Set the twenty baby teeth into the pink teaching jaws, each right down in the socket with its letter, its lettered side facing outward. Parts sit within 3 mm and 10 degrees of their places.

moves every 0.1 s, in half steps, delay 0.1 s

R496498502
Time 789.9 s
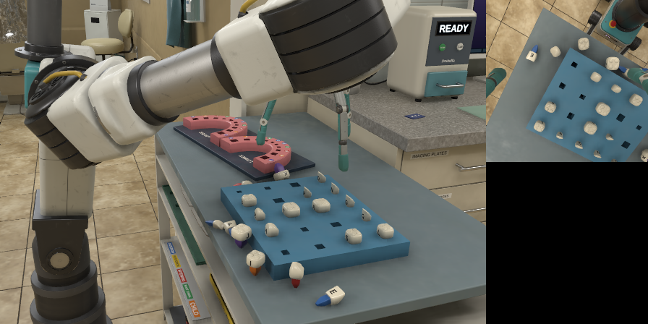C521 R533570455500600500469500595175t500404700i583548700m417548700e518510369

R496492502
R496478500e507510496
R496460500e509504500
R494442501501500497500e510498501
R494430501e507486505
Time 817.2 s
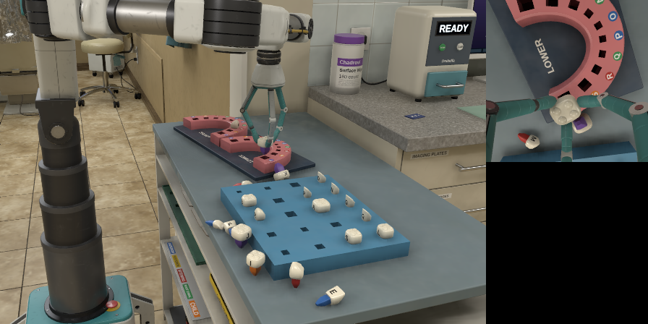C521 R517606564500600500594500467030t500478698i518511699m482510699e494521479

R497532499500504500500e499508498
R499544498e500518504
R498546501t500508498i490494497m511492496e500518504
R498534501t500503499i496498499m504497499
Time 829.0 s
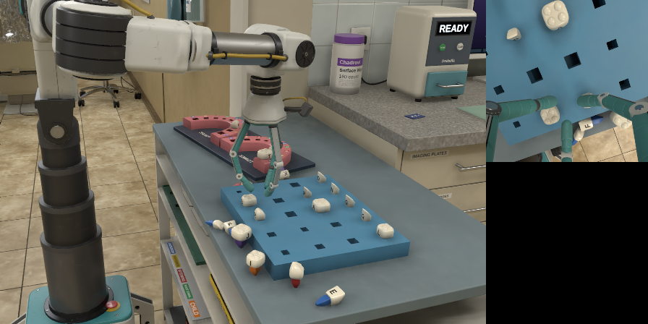C521 R511607487500600501437500422031t500478700i519511699m481511699e445522428

R496498475
hold
R497498499500502500500
hold
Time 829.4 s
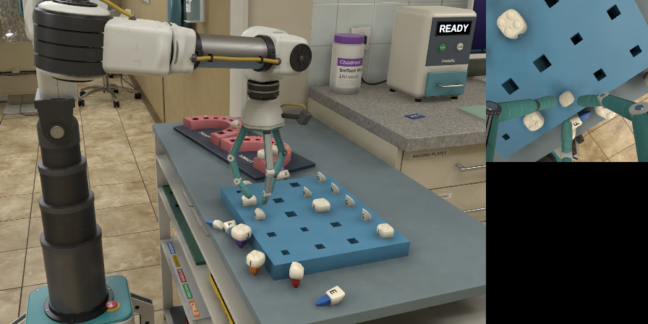C521 R511607482500600500427500431031t500478700i519511699m481511699e442522427

hold
R497516504
R497534504500502500500
R499548503
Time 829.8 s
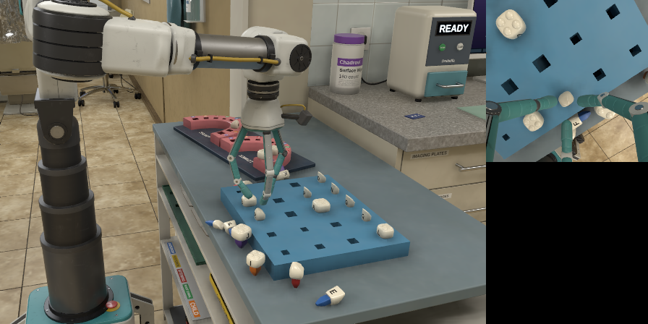C521 R511607482500600500427500431031t500478700i519511699m481511699e442522427

R499550503t500503500i498499500m502499500
R498538501t500506500i496497500m504498500
R496526502
Rt500506500i496498500m504498500
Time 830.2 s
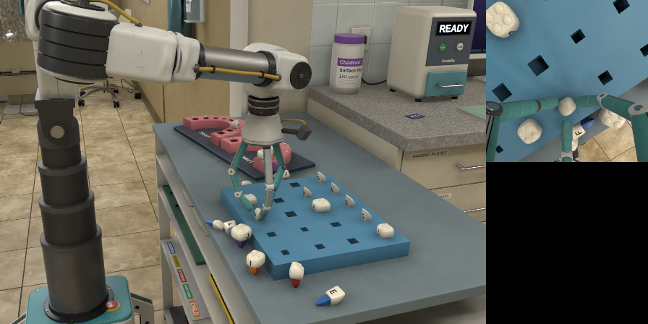C521 R511615483500600500427500432027t500481700i518510699m482510699e444523427

Rt500506500i496498500m504498500
Rt500502500i496498500m504498500
Rt500504498i496497498m504497498
Rt500508497i490494496m510494496
Rt500513495i485491494m515491494
Ri485491494
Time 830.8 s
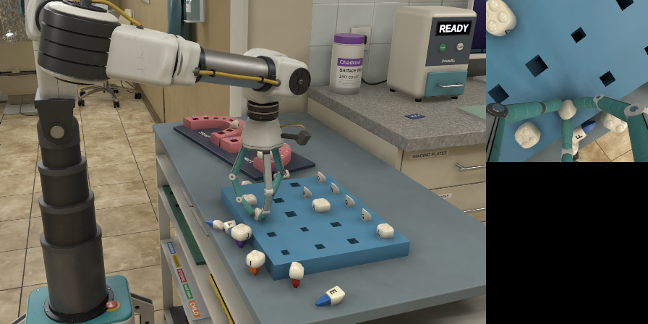C521 R511617483500600500427500432017t500487699i513508699m486508699e444523427

R498494501
R498472501m514490494
R497444504500498500500
R499414519500488500500
R500400538500472500500
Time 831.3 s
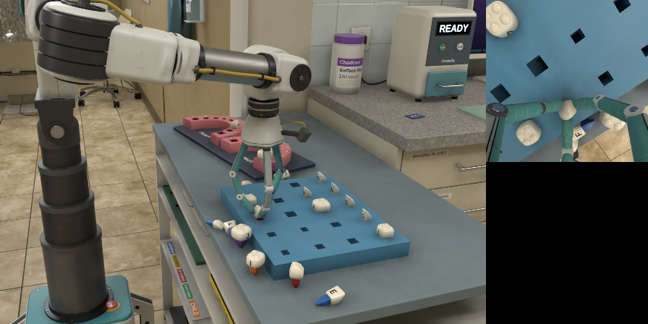C521 R511612483500600500427500432017t500487699i513508699m486508699e443522427

R509416575500446500500e545488521
R514446606498420501500e575490539
R516474632498402501500e598488556
R517490641498394501500e604488567
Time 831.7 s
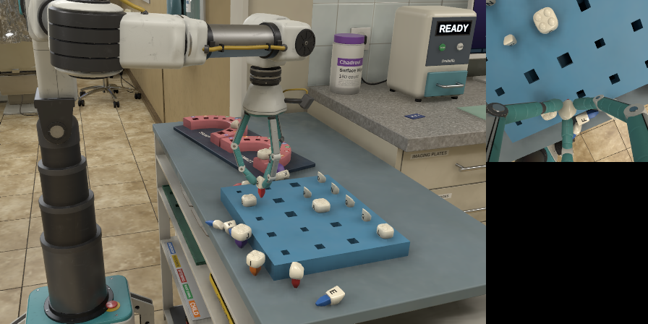C521 R512601491500600500445500417017t500487699i513508699m486508699e449521430

R516494644500392500500e600490571
R516496644500390500500
R516498644500390500500
R517498645500390500500
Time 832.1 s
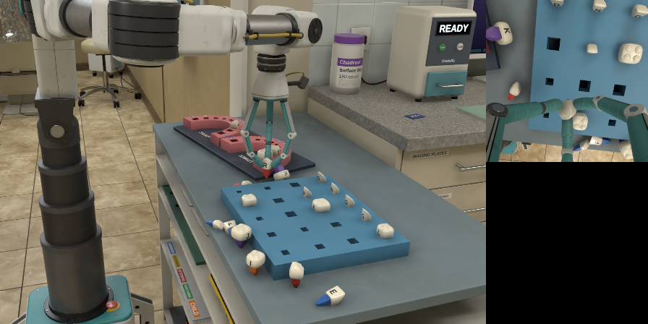C521 R516600516500600499508499400017t500487699i513508699m486508699e471519445

R516498644502392499500
R516498644502392499500
R516498644502392499500e574498608
R516498644500390500500e570496617
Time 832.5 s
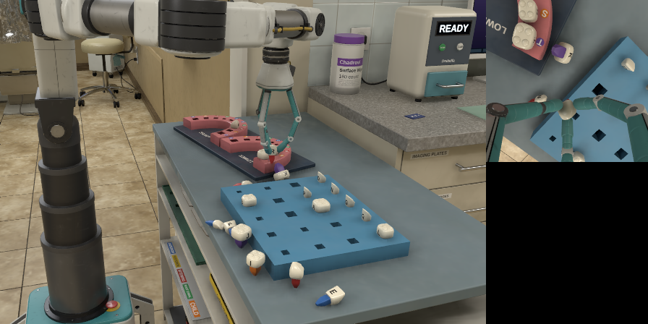C521 R520600536500600499557499418017t500487699i513508699m486508699e482519457

R516498644500390500500
R516498644500390500500
R515502642502392499500
R516508635502398499500t500511496i487490494m514490494
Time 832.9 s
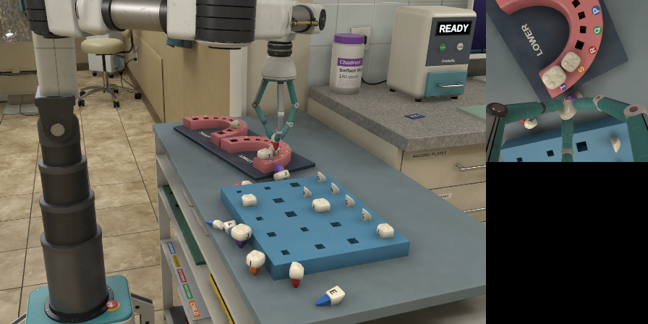C521 R523600558500600499593500464017t500487699i513508699m486508699e493519476

R513524604502420499500
R507536569500446500500
R502534533
hold
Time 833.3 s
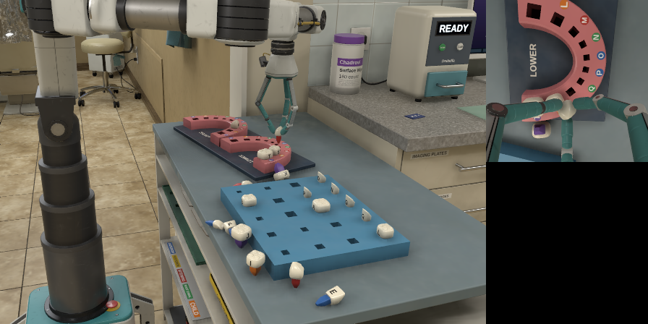C521 R527604577500600499599500513017t500486699i513507699m487508699e499522494

R497506504501496497500
hold
hold
hold
